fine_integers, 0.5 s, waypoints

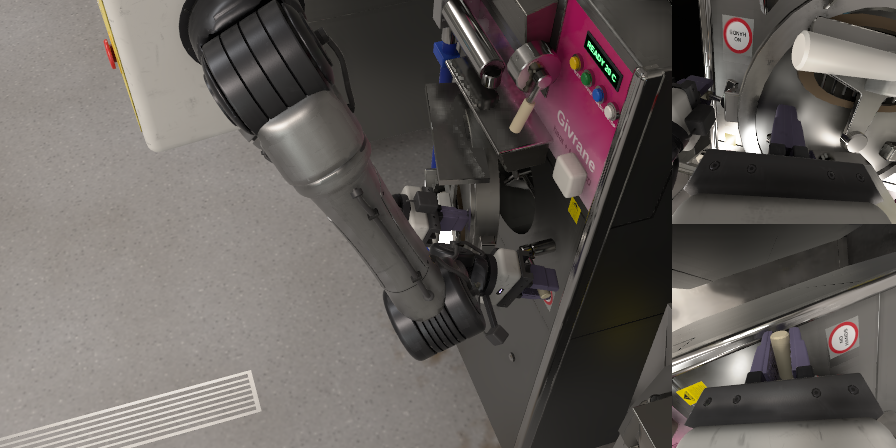R 462 -221 894, 90 -30 -32, -28 15 -95, 17. L 393 -41 886, 92 -27 -29, 28 96 0, 0. Base. Camera -104 -840 2049, 20 59 -78, 93 -36 -3
46204,-22104,89350,-11745,17367,-12011,1700,39316,-4066,88551,2672,18520,-1941,0,0,0,0

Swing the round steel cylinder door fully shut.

45770,-21836,89732,-12010,17160,-12484,17,44708,-5679,88588,2811,18511,-2047,0,-5,11,-2
